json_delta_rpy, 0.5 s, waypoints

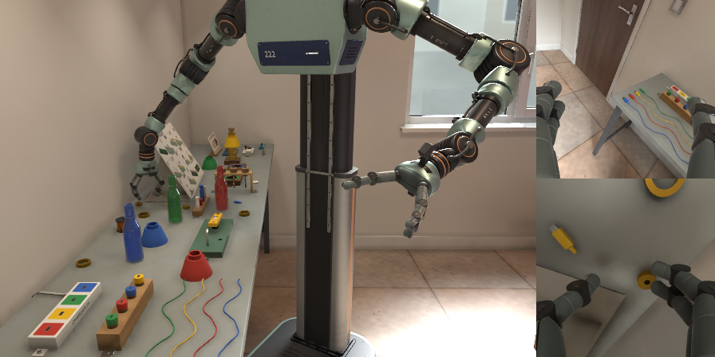R 138 -651 54, -2 -13 -99, 90 -44 4, 53, tips 0 -36 146, 12 35 147, -12 35 146. L 467 382 301, 88 -37 -29, -28 -91 31, 126, tips 0 75 145, 12 -74 147, -12 -74 147. Base. Camera 1205 618 577, -80 -53 -28, -54 84 -2

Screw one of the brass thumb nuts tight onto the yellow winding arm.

{"right": {"position": {"x": 15.4, "y": -38.9, "z": -7.2}, "rotation": {"roll": 2.8, "pitch": 1.1, "yaw": 0.2}, "grip": 0.43, "thumb": {"thumb_x": 0.0, "thumb_y": -0.1, "thumb_z": 0.0}, "index": {"index_x": 0.0, "index_y": 0.6, "index_z": 0.0}, "middle": {"middle_x": 0.0, "middle_y": 0.3, "middle_z": 0.0}}, "left": {"position": {"x": 0.1, "y": 0.0, "z": -0.1}, "rotation": {"roll": -0.1, "pitch": 0.0, "yaw": 0.0}}, "base": {"forward": 0.7, "left": 0.5, "turn_left": 0.0}}
